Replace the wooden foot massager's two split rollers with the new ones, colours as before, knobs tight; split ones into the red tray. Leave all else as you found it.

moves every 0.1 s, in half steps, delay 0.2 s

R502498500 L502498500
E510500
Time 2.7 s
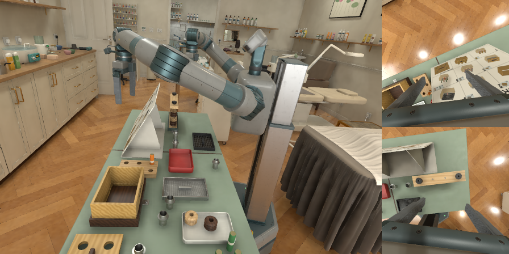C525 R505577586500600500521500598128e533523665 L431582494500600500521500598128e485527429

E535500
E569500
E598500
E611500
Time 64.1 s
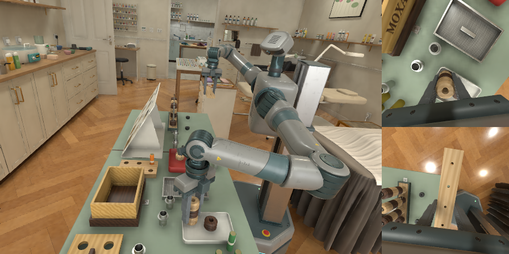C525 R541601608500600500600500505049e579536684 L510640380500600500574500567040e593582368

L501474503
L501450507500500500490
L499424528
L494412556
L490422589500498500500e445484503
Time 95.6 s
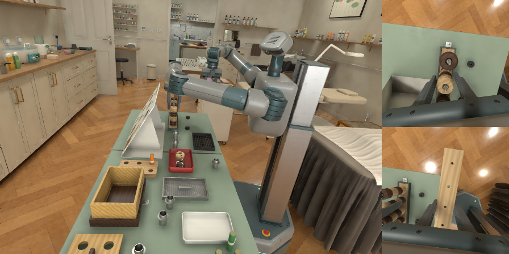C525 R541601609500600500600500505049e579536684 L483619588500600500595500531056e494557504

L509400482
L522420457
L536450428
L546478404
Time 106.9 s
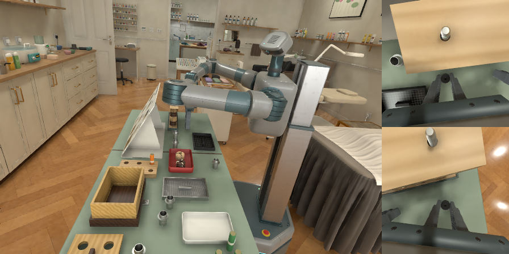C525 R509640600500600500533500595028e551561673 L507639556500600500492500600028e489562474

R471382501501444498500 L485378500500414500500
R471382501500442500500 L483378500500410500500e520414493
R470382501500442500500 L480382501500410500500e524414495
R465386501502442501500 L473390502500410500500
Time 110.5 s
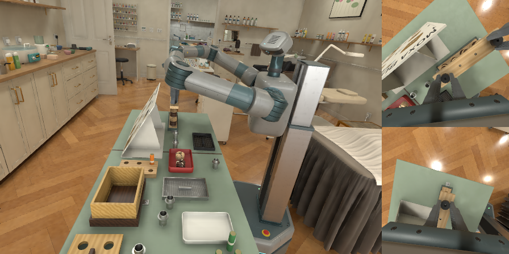C525 R483603602500600500600500507028e546538660 L485603558500600500554500584028e492545473

R503500497500640500500 L503502499500642500500
R503500497501640498500e502472486 L501502498500642500500
R503500497501640498500 L501502498500640500500
R503500497501640498500 L501502498500640500500e496522505
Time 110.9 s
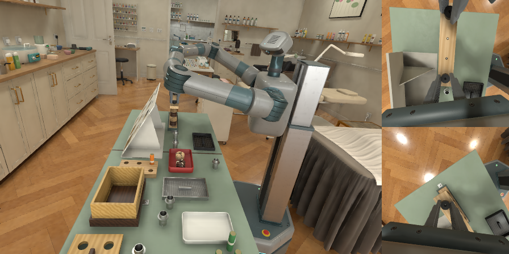C525 R483603602500600500570500429028e547534659 L485603558500600500599500514028e491549474

R503500497500640500500 L503502499500640500500
R503500497500638500500e502472484 L501502498499642502500
R503500497500638500500 L501502498500642500500
R503500497500640500500e503466477 L501502498500642500500
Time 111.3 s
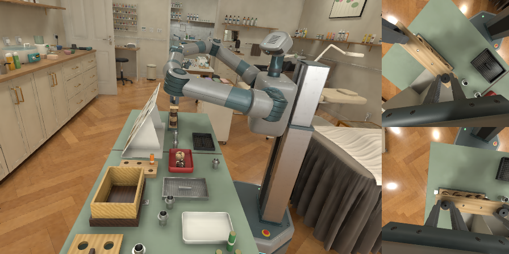C525 R483603602500600500492500400028e548528657 L485603558500600500576500435028e490552474

R503500497500640500500 L503502499500640500500
R504500495500640500500 L503502499500640500500e498516506
R504500495500640500500 L501502498500640500500
R502500494500640500500e502462468 L501502498500642500500
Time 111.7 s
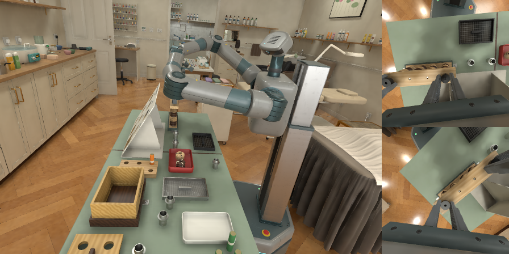C525 R483603603500600500420500440028e549522654 L485603558500600500501500400028e490556475

R502500494500640500500 L501502498500642500500
R502500494500636500500 L503502499502638501500e498516506
R502500496500570500500 L503502499502574501500e504468495
R502500496500478500510 L503502499500482500510e515414485
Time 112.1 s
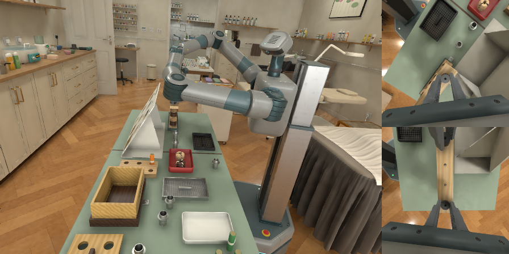C525 R483603603500600500405500531028e551513648 L485603558500600500419500442028e489559476

R502500496498404499508 L503502499500404500508e518406482
R503500499500370500500 L501500498500370500500
R502498501500362500500 L501496498502362501500e510460497
R503498499500360500500 L501496498502360501500
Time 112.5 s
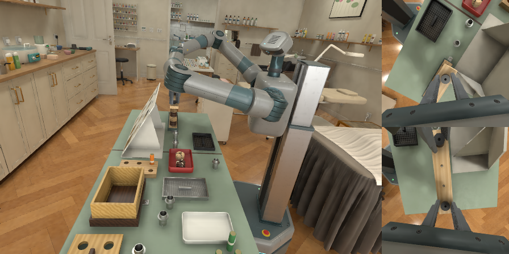C525 R483604602500600500400501509036e551514649 L485604558500600500433500426036e491548474

R501498498500360500500e486540518 L502496496500360500500e509472499
R501498498500360500500 L501496498500360500500
R501498498500360500500 L503498499500360500500e509470504
R503498499500362500500 L503498499500360500500
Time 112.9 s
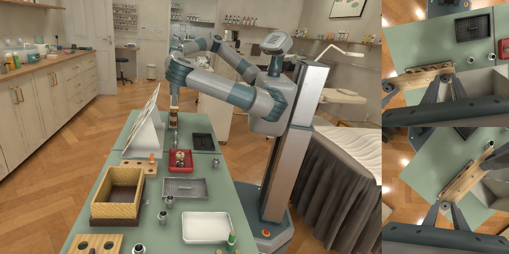C525 R483604602500600500436500423036e549523655 L485604557500600500523500403036e494540473

R503498499498362499500 L503498499500360500500
R503498499498362499500e491534511 L503498499500362500500e509472504
R503500499500360500500 L501498498500362500500
R501498498499360502500 L501498498502360501500e513464505
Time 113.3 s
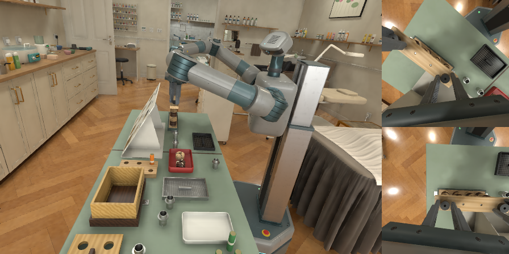C525 R483604602501600500505500400036e548528657 L485604557500600500583500444036e495536473

R503498499500360500500 L503498499502360501500
R501498498500360500500 L503498499500360500500e516464509
R503500499500360500500 L503498499501362498500
R501498498500360500500e492528503 L501496498500360500500e517464511
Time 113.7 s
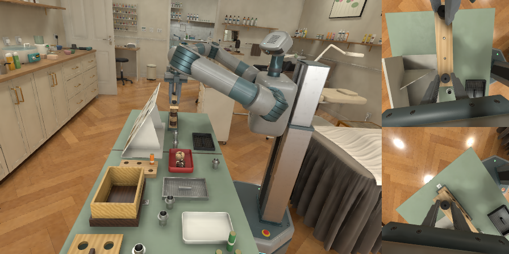C525 R483604602500600500585500447036e546534659 L485604557500600500593500536036e498528474

R503498499500362500500 L501496498500360500500
R503498499500362500500 L503498499500360500500e521460513
R503500499500362500500 L503498499502362501500
R501498498500360500500e489524500 L503498499502362501500e526456517
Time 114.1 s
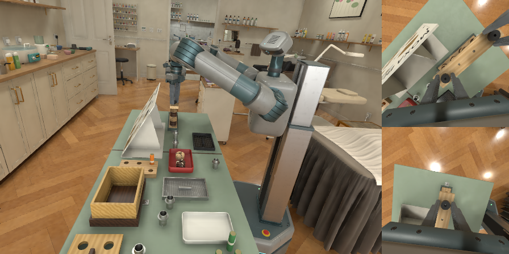C525 R483604602500600500598500519036e545538660 L485604558500600500544500590036e500523475

R501498498500360500500 L503498499502362501500
R501498498500390500500 L501498498500390500500
R503498499500436500500 L501498498500436500500
hold
